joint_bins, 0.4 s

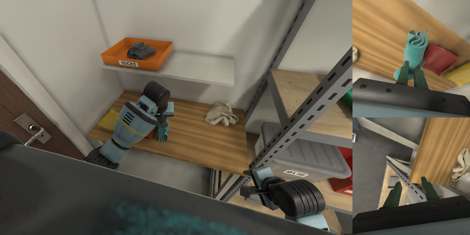R joints 0 17 -15 135 12 -93 83, 339 -198 895, 47 14 -87, 73 50 47, 48. L joints 39 12 -23 99 14 -110 41, 504 200 944, 28 7 -96, -29 96 -1, 13. Torso joints 519. Base. Head 15 47. Camera 86 21 1443, 66 18 -73, 26 -97 0

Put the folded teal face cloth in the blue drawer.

128 128 128 128 128 128 128 111 98 144 133 177 135 124 122 22 128 128 128 128 128 128
